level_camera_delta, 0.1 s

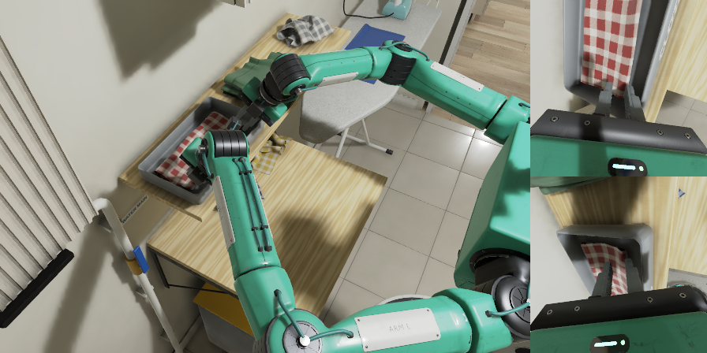R -63 755 811, -55 82 15, 72 55 -42, 20. L -164 755 632, -41 83 38, 73 55 -42, 20. Base. Camera 1110, -1 77 64, 100 1 0

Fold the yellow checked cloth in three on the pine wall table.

R508484496500499500500 L508484495 B500500500
